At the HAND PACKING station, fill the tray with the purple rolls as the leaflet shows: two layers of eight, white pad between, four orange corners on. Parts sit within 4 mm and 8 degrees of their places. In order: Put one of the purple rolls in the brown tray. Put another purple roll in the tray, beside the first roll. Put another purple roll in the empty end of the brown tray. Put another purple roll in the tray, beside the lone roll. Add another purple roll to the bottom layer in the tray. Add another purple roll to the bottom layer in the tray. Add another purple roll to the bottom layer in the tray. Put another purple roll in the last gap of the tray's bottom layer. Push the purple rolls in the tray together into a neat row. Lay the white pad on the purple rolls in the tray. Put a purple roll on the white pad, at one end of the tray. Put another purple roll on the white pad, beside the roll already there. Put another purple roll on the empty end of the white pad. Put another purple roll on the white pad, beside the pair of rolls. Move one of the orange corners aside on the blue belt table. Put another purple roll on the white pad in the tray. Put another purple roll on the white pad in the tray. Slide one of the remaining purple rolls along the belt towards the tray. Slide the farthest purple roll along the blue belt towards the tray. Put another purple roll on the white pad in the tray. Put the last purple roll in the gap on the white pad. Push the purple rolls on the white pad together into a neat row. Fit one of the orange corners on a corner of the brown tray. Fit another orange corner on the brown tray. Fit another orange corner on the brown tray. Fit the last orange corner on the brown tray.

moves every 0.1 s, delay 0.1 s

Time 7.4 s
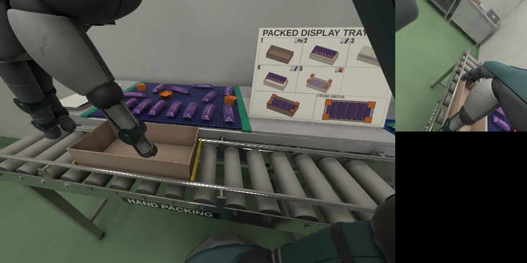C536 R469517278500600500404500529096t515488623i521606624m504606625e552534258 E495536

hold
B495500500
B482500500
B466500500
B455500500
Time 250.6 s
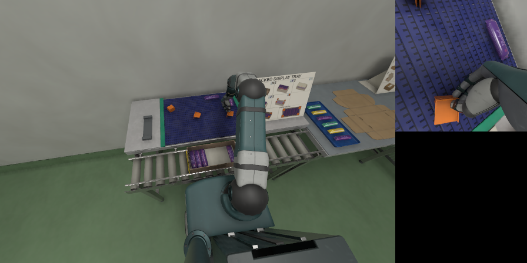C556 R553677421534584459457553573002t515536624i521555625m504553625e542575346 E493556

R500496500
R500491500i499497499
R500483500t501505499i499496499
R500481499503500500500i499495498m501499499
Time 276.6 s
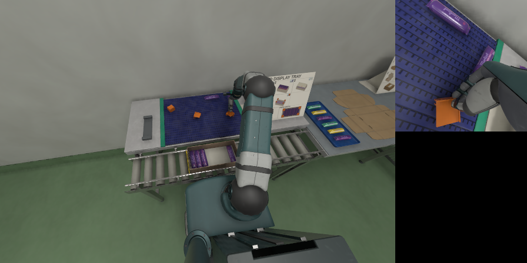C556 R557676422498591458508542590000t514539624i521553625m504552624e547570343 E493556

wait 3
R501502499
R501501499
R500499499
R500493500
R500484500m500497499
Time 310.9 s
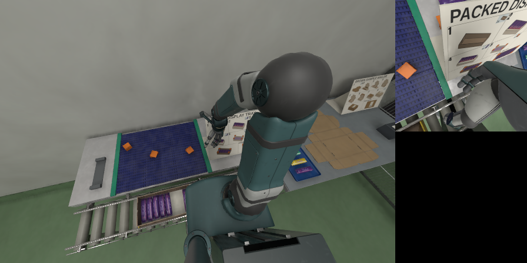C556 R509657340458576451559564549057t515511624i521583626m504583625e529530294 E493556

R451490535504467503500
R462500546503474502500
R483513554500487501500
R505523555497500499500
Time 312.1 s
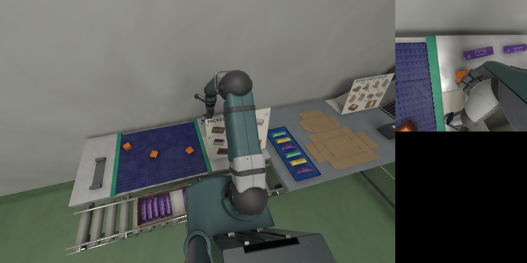C556 R511679395464572441551569552057t515511624i521583626m504583625e526565340 E493556

R532526509506528497500
R517522504504516499500
R506513501502507499500
R501505500
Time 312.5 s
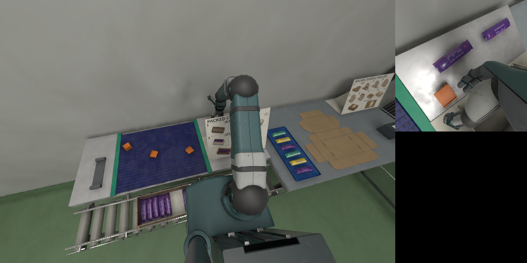C556 R524690401447576463570564531057t515511624i521583626m504583625e533571344 E493556

hold
R500500500500500500500
R500502500
R499511499
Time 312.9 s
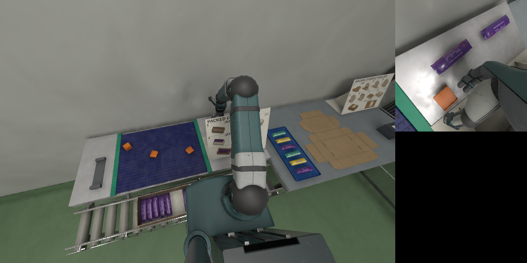C556 R524692401447577464571564530057t515511624i521583626m504583625e534571345 E493556

R499521499
R500523499
R499520500
R494512498
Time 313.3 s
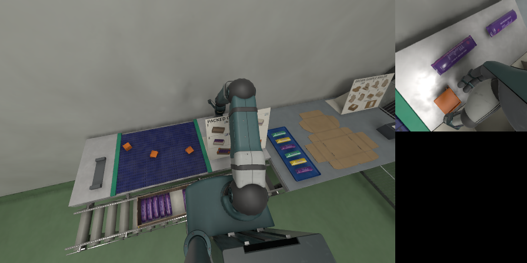C556 R524699401447577464571564530057t515511624i521583626m504583625e534576347 E493556

R489505495
R484501494
R482500493
R481500492500500500500
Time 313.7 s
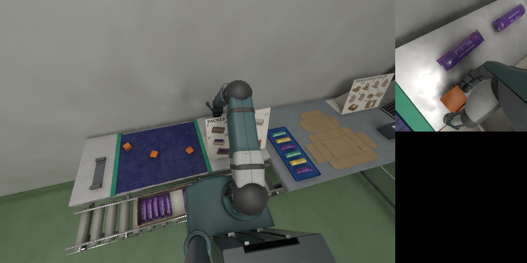C556 R520702400447577464571563530057t515511624i521583626m504583625e531577348 E493556

R481500493
R480500493500500500500
R479500492
R478500491500500499500i500500499
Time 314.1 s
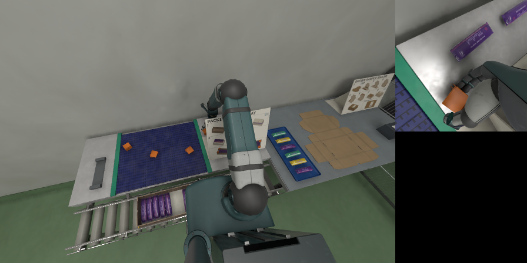C556 R511702396447577464572563530057t515511624i521582626m504583625e526576346 E493556

R478500491
R477500491
R477500492500499499500
R478500492
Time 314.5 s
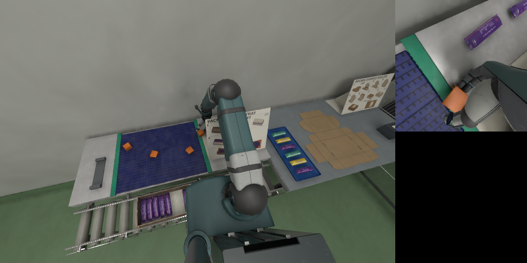C556 R501702392448578464572562530057t515511624i521582625m504583625e520574345 E493556

R479500492
R480500492
R481500493
R481499493
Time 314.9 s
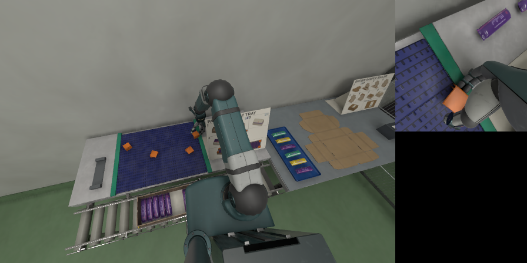C556 R491702389449578464572562531057t515511624i521582625m504583625e514574343 E493556

R482499493500500500500
R483500494
R487499495500500500500
R498494499500501500500
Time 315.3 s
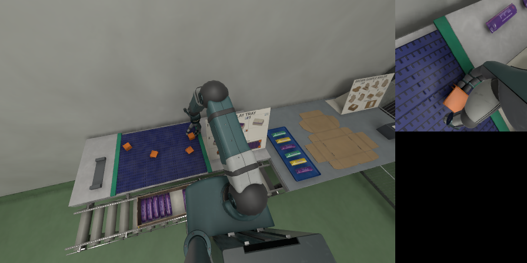C556 R483702386450579464573561531057t515511624i521582625m504583625e509573341 E493556

R507487502500502500500
R507481502500502500500
R503479501
R500486500
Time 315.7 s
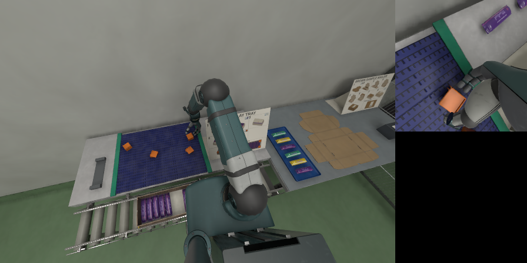C556 R483697386449579465574561530057t515511624i521582625m504583625e509570339 E493556

R500495500
hold
hold
R510500509500492501500t500512500i500488500m501488500
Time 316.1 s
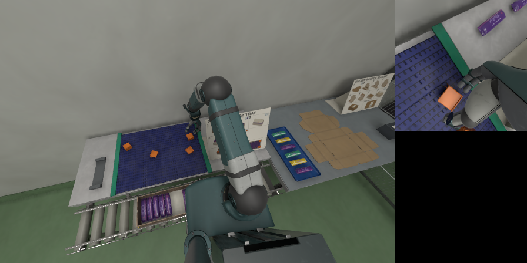C556 R484694386449579465574561529057t515511624i521582625m504583625e510567338 E493556

R521500519500483503500
R531501529501474504500t500512500i500488500m500488500
R538501536502466505500t500510500i500491500m500495500
R542500538502461504500t500502500i500496500m500495500
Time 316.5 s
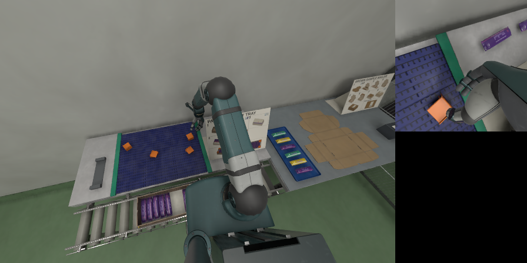C556 R492694393456577454563563546034t515522624i521571625m504571625e515571342 E493556

R542500539503459504500t500503500i500496500m500495500
R542500539503458503500t501500500i500501500m500499500
R542500538503458502500t501506499i500497500m500499500
R540500536503458502500t500502500i500499500m500499500
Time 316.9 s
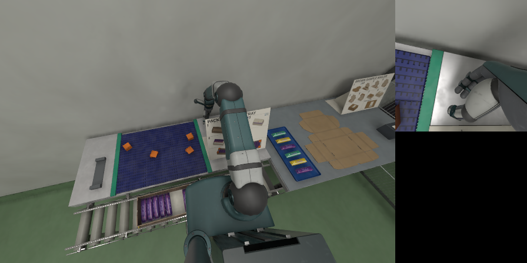C556 R512694410485577438521563574025t515526624i521566625m504566625e525582349 E493556

R537502533503460501500t500507498i500496499m500497499
R526507522502472501500t500501500i500499500m500499500
R514511515502485500500t501507498i500496499m500498499
R506508513500495500500t501510498i500494499m500497499
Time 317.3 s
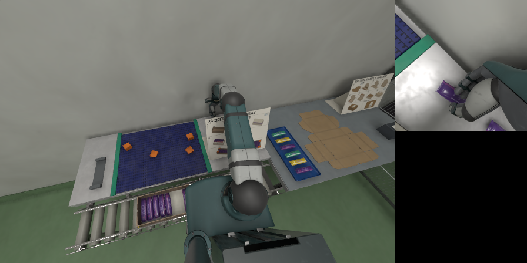C556 R528695423518580443477560577018t515531623i521563624m504565625e532595354 E493556

hold
R499502510t499494502i500504501m500501501
R499501510494502500500
hold
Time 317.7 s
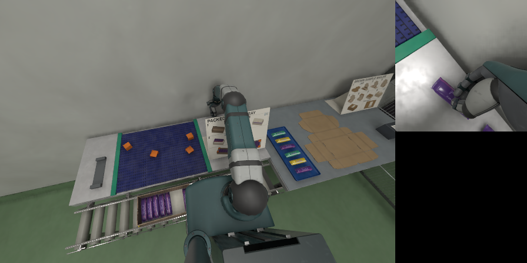C556 R530697424521583448472556578008t516538622i521559624m504563624e533594355 E493556

Rm500501501
R499500508494503500500
R500499500496503500500
R503497489498505500500
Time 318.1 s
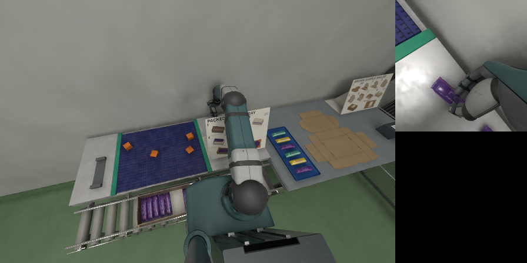C556 R531697424522583449471555578021t515529624i521565625m504566626e533593354 E493556

R506495478500510501500m500499500
R508494471501516501500m500499499
R509496477500529502500
R510500484498541503500
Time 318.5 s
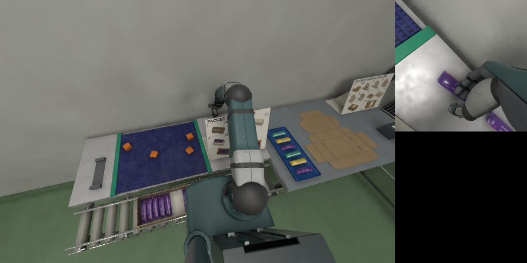C556 R533696415514585448481553582021t515529624i521565625m504565626e534581350 E493556

R510501486497546503500
R510499485497547503500
R509500487497547502500
R508500492498548502500
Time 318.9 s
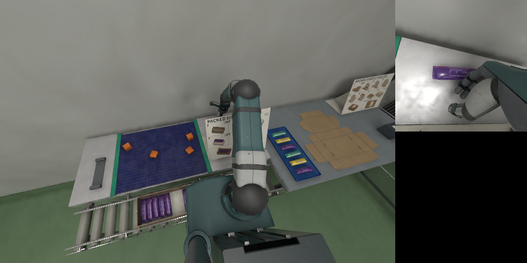C556 R535696408475583450534556576021t515529624i521565625m504565625e539575347 E493556

R507501497498548502500
R505501500497548501500
R503501503497548501500
R501501506497547500500
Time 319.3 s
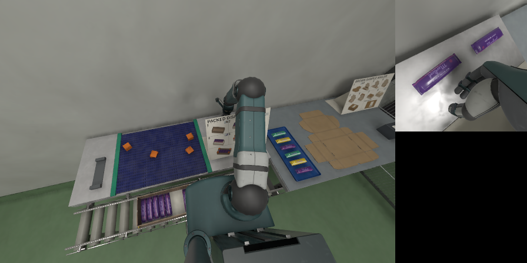C556 R537696407445580477573560533021t515529624i521565625m504565625e541573345 E493556

R500502508497546500500
R499502511498546499500
R497501513498543499500
R497501514498540499500
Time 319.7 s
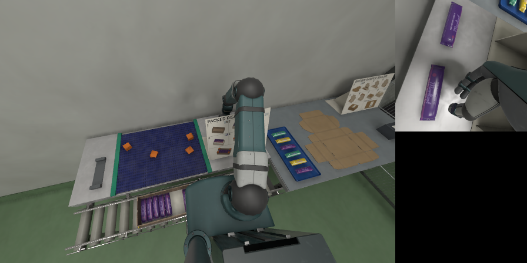C556 R537697412442580516576560475021t515529624i521565625m504565625e540574346 E493556

R498501512498532499500
R498501508498521499500
R498500504499511499500
hold
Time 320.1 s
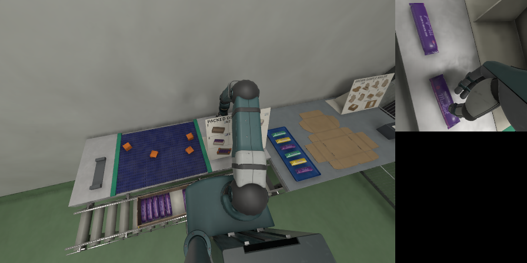C556 R537697418457582538557557441021t515529624i521565625m504565625e538577347 E493556

hold
R501500500
hold
hold
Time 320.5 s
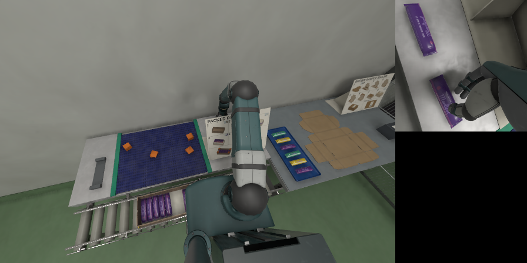C556 R537697418458582539555557439021t515529624i521565625m504565625e537577348 E493556

R499510500
R498519500
R499520501
R498515500
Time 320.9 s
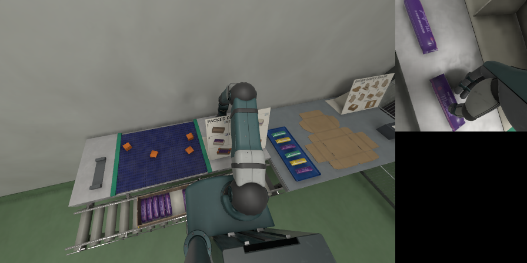C556 R536702418458582539555557439021t515529624i521565625m504565625e537580349 E493556

R490508498
R480503496
R470502495
R464501494
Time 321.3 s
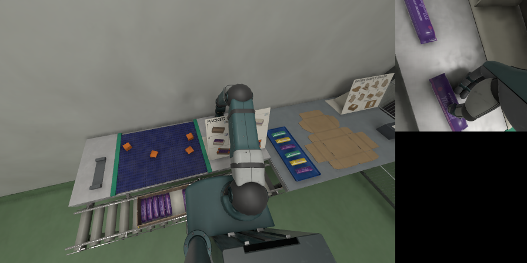C556 R530705418458582539555557439022t515528625i521565625m504565625e535583350 E493556

R461501493
R461501493
R462501493500499500500t499502499
R462502493
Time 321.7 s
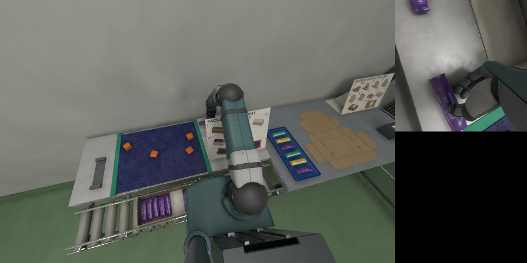C556 R514705415459582539556557439022t515528625i521565625m504565625e526581349 E493556

R462501493500500500500
R462501492t499502500
R462501492t499502500
R462501492499500499500
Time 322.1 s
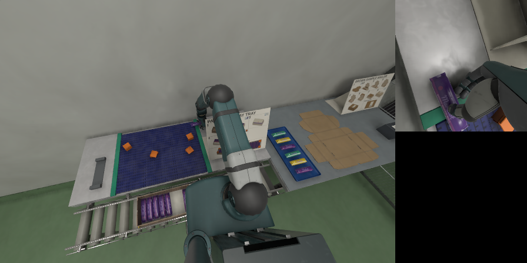C556 R498705412459582540556557440022t515528624i521565625m504565625e516581347 E493556

R462501491t499503500
R462502491
R462502490
R463502489500499500500
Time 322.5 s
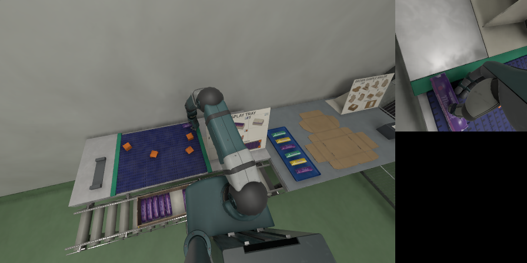C556 R482705408460583540556556439021t515528625i521565625m504565625e507582345 E493556

R463502489
R463502488
R464502486
R464502485500499499500
